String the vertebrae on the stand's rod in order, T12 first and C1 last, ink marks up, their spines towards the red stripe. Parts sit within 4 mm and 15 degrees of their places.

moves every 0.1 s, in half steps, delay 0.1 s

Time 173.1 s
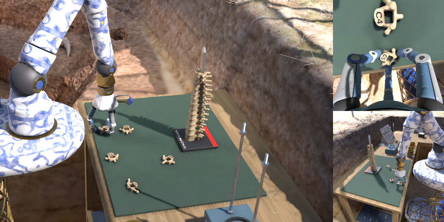C531 R460766667499600497459497409041t500474648i526515647m474515647e441625655

Rt500504499i496498499m504498499
Rt500507496i491494496m509494496
Rt500512494i485490493m515490493
Ri485490493m515490493
hold
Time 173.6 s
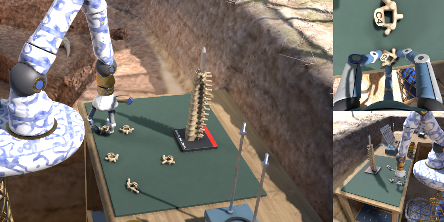C531 R460766667499600497459497409038t500475646i524514646m476515646e441625655

Ri486491494m514491494
R500498500
R500482500
R503462499
R511442498500498500500
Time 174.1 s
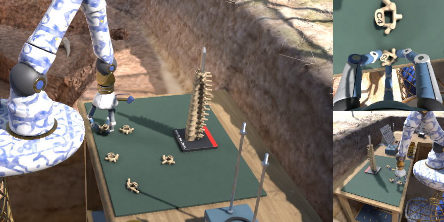C531 R460762667499600497459497409038t500475646i524514646m476515646e439622652

R526430498500492500500
R548418496499478502500
R564408495497462501500
R572404493497444501500
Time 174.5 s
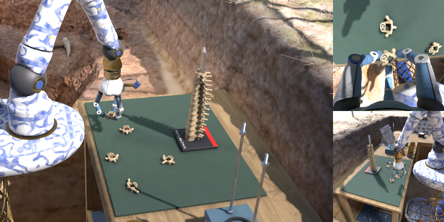C531 R470745666499600496474496403038t500475646i524514646m476515646e433614641

R575404493497430501500
R577404494497424501500
R577404494496422499500
R577404494497420498500
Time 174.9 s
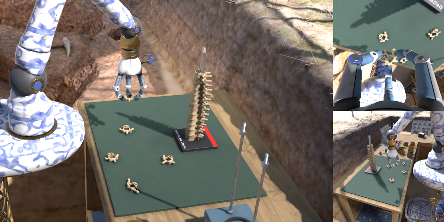C531 R486723665502600495529494404038t500475646i524514646m476515646e431610632

R577406494498420499500
R578406492498420499500
R577406494497420498500
R578406495497420498500
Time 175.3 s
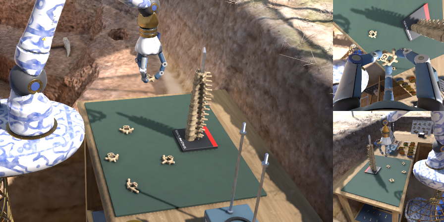C531 R501705663506600495573492432038t500475646i524514646m476515646e432610628

R579406493498420499500
R579408493499420497500
R579408493499422497500
R577410494499430497500
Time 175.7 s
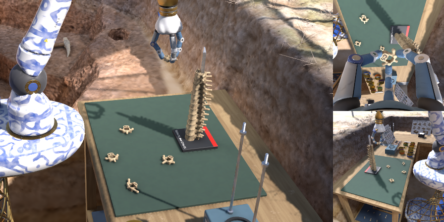C531 R518684662510599499598490484038t500475646i524514646m476515646e437611627

R574418494499440497500
R567434494501458498500
R561450495501474498500
R557474498501484498500
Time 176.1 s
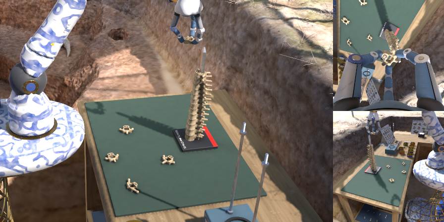C531 R534666660511599503597488524038t500475646i524514646m476515646e453620628

R553496500500492500500
R543508497
R530510498
R516504498
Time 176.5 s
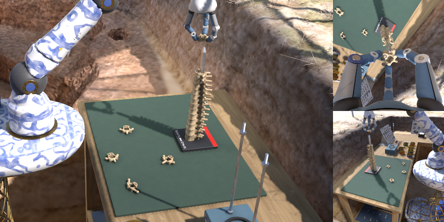C531 R543667659511599503596489527038t500475646i524514646m476515646e463629631

hold
hold
hold
R497514501499498497500
R494528501501498496500
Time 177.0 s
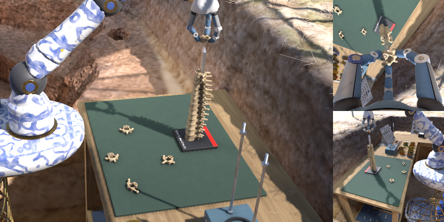C531 R544667659511599503596488527038t500475646i524514646m476515646e463628631

R494534501i487490494m513490494
R498536499
R501538498
R498542499500498500500
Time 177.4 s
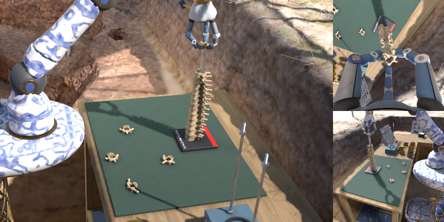C531 R543675659513599504595487528038t500475646i524514646m475514646e459625629

R500554500
R500564500
R500560500
R500548500
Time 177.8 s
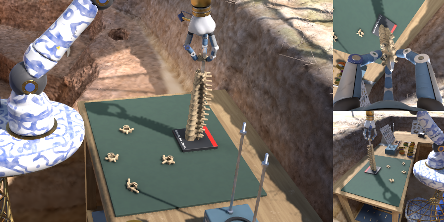C531 R543687659513599504595487528038t500475646i524514646m475514646e458624629

R498536499
R498524499
R500510500
hold
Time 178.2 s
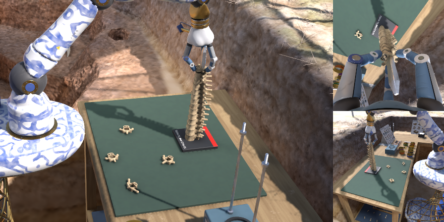C531 R543695659513599504595487528038t500475646i524514646m475514646e459624629

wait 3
R500500500t500493500i504502500m496502500
Rt500494499i504502499m496502499
Ri503502499m497502499
Rt500493500i504503499m496503499
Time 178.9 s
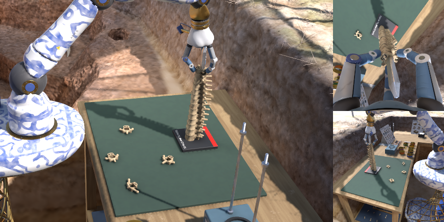C531 R543695659513599504595487528046t500470646i527515645m473515645e459624629

Rt500490501i506504501m494504501
Rt500490501i507504501m493504501
Rt500492500i506503501m494503501
Rt500496500
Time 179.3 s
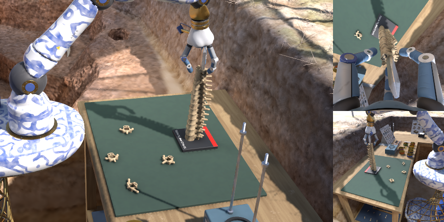C531 R543695659513599504595487528062t500460647i533519646m467519646e459624629

hold
hold
R489486498
R477476494
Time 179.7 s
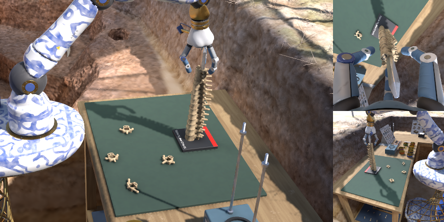C531 R543694659513599504595487528067t500457646i535520646m464520646e459624629

R470476492
R468488490500502500500
R458514486500508500500
R447540481499518502500
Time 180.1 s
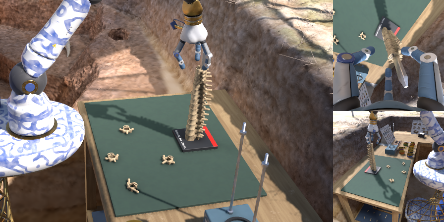C531 R535692657513599504596486526067t500457646i535520646m464520646e450618626

R437562479499540504500
R429578481501560506500
R422586491501574506500
R420586501499580504500
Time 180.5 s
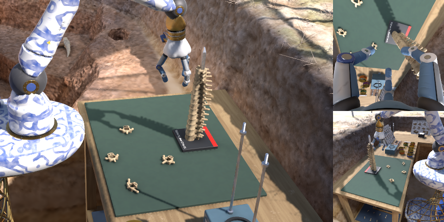C531 R520708653511599499598489485067t500457646i535520646m464520646e443614627

R421586510501580503500
R422586515502580504500
R421584521504580505500
R422582530503580502500
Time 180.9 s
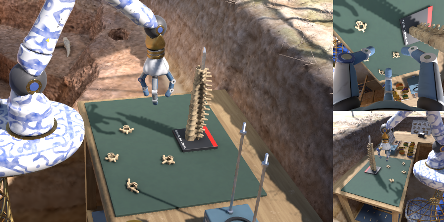C531 R502727657506600496573493432067t500457646i535520646m464520646e440614633

R424580538503580502500
R427576545503576502500
R436568541503560502500
R447560536504542501500
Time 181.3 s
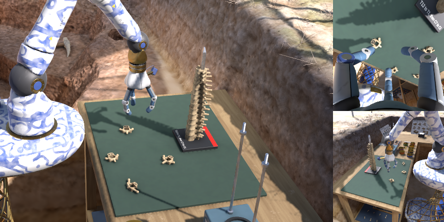C531 R486744665502600496527495404067t500457646i535520646m464520646e439618643

R463554523503524499500
R479548513502512501500
R491536506
R498524503
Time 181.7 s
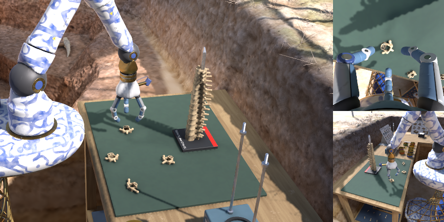C531 R481754669501600497515497401067t500457646i535520646m464520646e441621649

R500514500
hold
hold
hold
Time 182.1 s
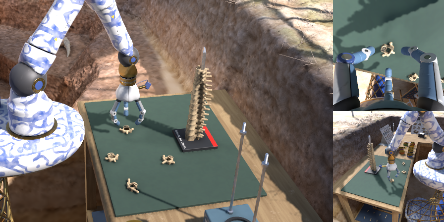C531 R481757669501600497515497401067t500457646i535520646m464520646e443623650

R500514500t500503500i498499500m502499500
R500530500t500505500i496498500m504498500
R500538500
R500536500t500505500i496498500m504498500
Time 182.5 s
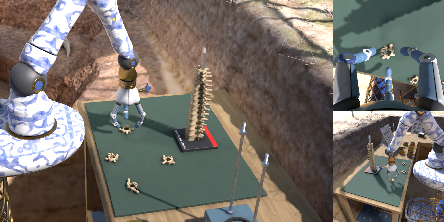C531 R481762669501600497515497401061t500461646i533519646m467519646e446627653

R500528500t500505500i496498500m504498500
R500518500t500505500
R498510499t500505500i496498500m503498500
Rt500505500i497498500m503498500
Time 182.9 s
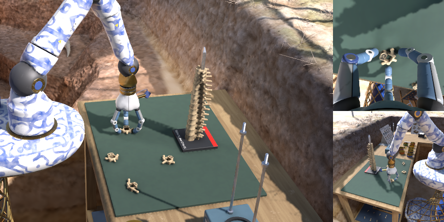C531 R481767669501600497515497401052t500466646i529517646m471517646e448629655

Rt500505500i497498500m503498500
Rt500505500i497498500m503498500
Rt500505500i497498500m503498500
Rt500505500i497498500m503498500
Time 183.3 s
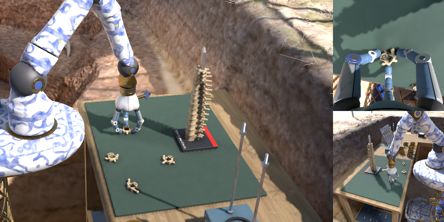C531 R480767669501600497515497401042t500473647i525515646m474515646e449630655

Rt500501500i501500500m499500500
Rt500504498i495497498m505497498
Rt500509497i489493496m511494496
Rt500512495i485491494m515491494
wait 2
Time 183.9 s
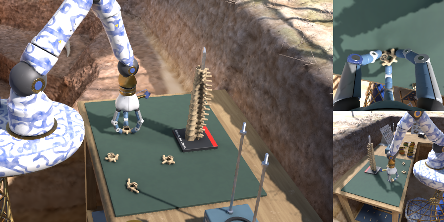C531 R480767669501600497515497401038t500474646i524514646m476514646e449630655

hold
hold
R500480500e493486488
R503460499e483474479
R513438499500498500500e474464470
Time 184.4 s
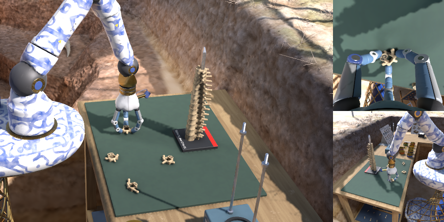C531 R481764669501600497515497401038t500474646i523514646m476514646e447627652

R526422498500492500500
R544406496500478500500
R559398494497462501500
R565394493496448499500
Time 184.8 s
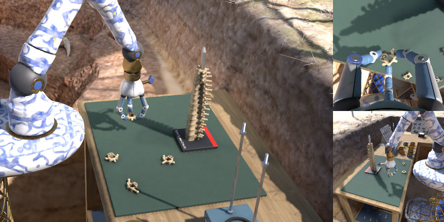C531 R486749669502600498523497403038t500474646i523514646m476514646e442620645

R567394494496438499500
R565394493498434499500
R566394491498434499500
R564392490497434498500
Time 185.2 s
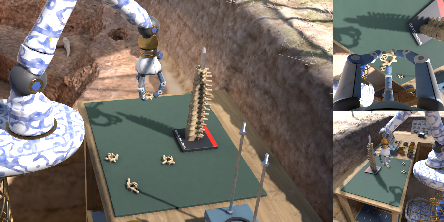C531 R500725667504600497562495422038t500474646i523514646m476514646e440615636

R563394492497432498500
R563394492498432499500
R564392488499434497500
R564392488499434497500
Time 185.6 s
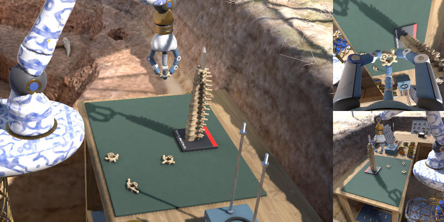C531 R516699665508600498594492467038t500474646i523514646m476514646e441614629

R561394488499434497500
R558400489499440497500
R556408489499450497500
R550426490499466497500
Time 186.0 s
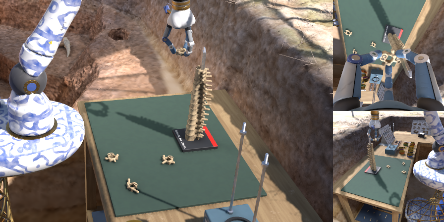C531 R527678662510599501599490507038t500474646i523514646m476514646e446616628

R547446491500478500500
R549472492500488500500m512491495
R549494495500494500500
R541504496
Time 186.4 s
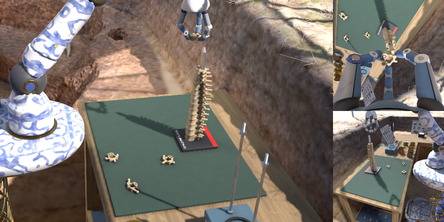C531 R539666660510599503596489526038t500474646i523514646m476514646e460626630

R529508496
R514506497
R506502499
hold
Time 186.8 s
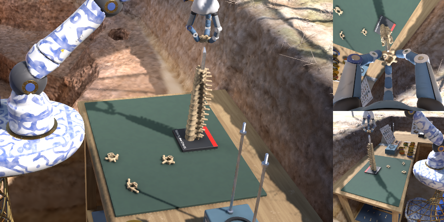C531 R544667659510599503596489527038t500474646i523514646m476514646e465631631

hold
hold
hold
R497512501501500498500
R496526502i488491495
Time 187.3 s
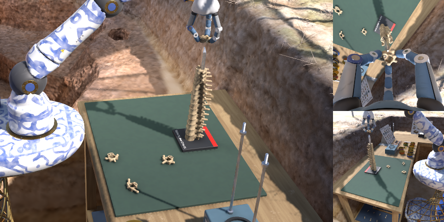C531 R544667659511599503596489527038t500474646i523514646m476514646e464629631

R496530502501500498500
R499534502
R498536499
R498538499
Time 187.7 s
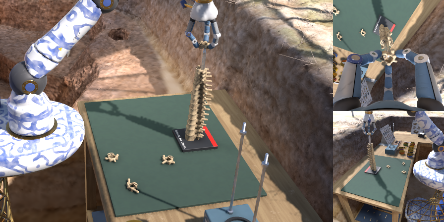C531 R544675660511599504596488527038t500474646i523514646m476514646e460626630

R500544500
R501552498
R501550498
R500542500
